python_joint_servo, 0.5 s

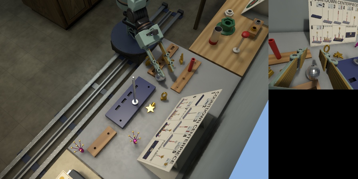R joints 51 52 124 148 55 2, 691 -582 111, 80 -30 -52, -35 -94 1, 48. Torso joints 156. Base. Camera 980 -1179 1077, -32 36 -87, 79 61 -4
arm.servo_j([0.887, 0.899, 2.164, 2.588, 0.955, 0.037])
arm.gripper.move(0.048)
torso.move(0.156)
base.move(0.000, 0.000, 0.000)

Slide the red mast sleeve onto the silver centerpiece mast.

arm.servo_j([0.794, 0.876, 2.291, 2.580, 1.048, -0.018])
